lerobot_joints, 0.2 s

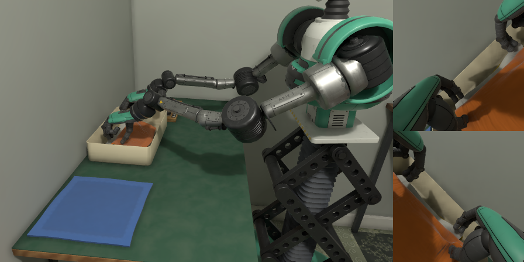R joints 37 24 -27 75 20 -47 13, 670 -219 61, 27 -2 -96, 96 14 26, 32, tips 14 23 125, 23 70 126, 7 70 126, -10 40 66, -21 39 60. L joints 59 3 -61 53 11 -46 45, 681 -33 62, 26 -1 -96, -94 21 -26, 32, tips 15 -23 124, 24 -70 126, 6 -70 125, -10 -40 66, -22 -39 59. Torso joints 298. Base. Camera 392 895 557, 1 -90 -44, -100 -3 4
{"right_j1.pos": 37.3, "right_j2.pos": 23.9, "right_j3.pos": -27.1, "right_j4.pos": 75.1, "right_j5.pos": 19.8, "right_j6.pos": -46.6, "right_j7.pos": 13.4, "right_grip.pos": 33, "right_thumb_x.pos": 14.5, "right_thumb_y.pos": 23.3, "right_thumb_z.pos": 124.5, "right_index_x.pos": 23.5, "right_index_y.pos": 70.5, "right_index_z.pos": 125.9, "right_middle_x.pos": 6.6, "right_middle_y.pos": 70.4, "right_middle_z.pos": 125.5, "right_ring_x.pos": -9.9, "right_ring_y.pos": 40.5, "right_ring_z.pos": 66.2, "right_little_x.pos": -21.0, "right_little_y.pos": 38.8, "right_little_z.pos": 59.7, "left_j1.pos": 58.8, "left_j2.pos": 2.7, "left_j3.pos": -61.3, "left_j4.pos": 52.9, "left_j5.pos": 10.6, "left_j6.pos": -45.8, "left_j7.pos": 44.8, "left_grip.pos": 34, "left_thumb_x.pos": 14.6, "left_thumb_y.pos": -23.0, "left_thumb_z.pos": 124.2, "left_index_x.pos": 23.8, "left_index_y.pos": -70.4, "left_index_z.pos": 125.5, "left_middle_x.pos": 6.1, "left_middle_y.pos": -70.4, "left_middle_z.pos": 125.1, "left_ring_x.pos": -9.9, "left_ring_y.pos": -40.1, "left_ring_z.pos": 65.9, "left_little_x.pos": -21.6, "left_little_y.pos": -39.5, "left_little_z.pos": 59.2, "t1.pos": 298.5, "forward.pos": 0.0, "left.pos": 0.0, "turn_left.pos": 0.0}

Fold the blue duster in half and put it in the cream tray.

{"right_j1.pos": 35.6, "right_j2.pos": 23.8, "right_j3.pos": -26.6, "right_j4.pos": 76.2, "right_j5.pos": 15.9, "right_j6.pos": -42.1, "right_j7.pos": 15.0, "right_grip.pos": 35, "right_thumb_x.pos": 14.5, "right_thumb_y.pos": 22.5, "right_thumb_z.pos": 124.5, "right_index_x.pos": 23.5, "right_index_y.pos": 72.0, "right_index_z.pos": 125.9, "right_middle_x.pos": 6.6, "right_middle_y.pos": 70.5, "right_middle_z.pos": 125.5, "right_ring_x.pos": -9.9, "right_ring_y.pos": 40.6, "right_ring_z.pos": 66.2, "right_little_x.pos": -20.8, "right_little_y.pos": 38.7, "right_little_z.pos": 59.7, "left_j1.pos": 57.9, "left_j2.pos": 3.7, "left_j3.pos": -62.7, "left_j4.pos": 54.6, "left_j5.pos": 3.8, "left_j6.pos": -43.2, "left_j7.pos": 50.5, "left_grip.pos": 35, "left_thumb_x.pos": 14.7, "left_thumb_y.pos": -22.9, "left_thumb_z.pos": 124.2, "left_index_x.pos": 23.8, "left_index_y.pos": -70.5, "left_index_z.pos": 125.5, "left_middle_x.pos": 6.1, "left_middle_y.pos": -71.3, "left_middle_z.pos": 125.1, "left_ring_x.pos": -10.2, "left_ring_y.pos": -40.2, "left_ring_z.pos": 65.2, "left_little_x.pos": -21.4, "left_little_y.pos": -39.5, "left_little_z.pos": 59.2, "t1.pos": 298.4, "forward.pos": 0.0, "left.pos": -0.1, "turn_left.pos": 0.0}
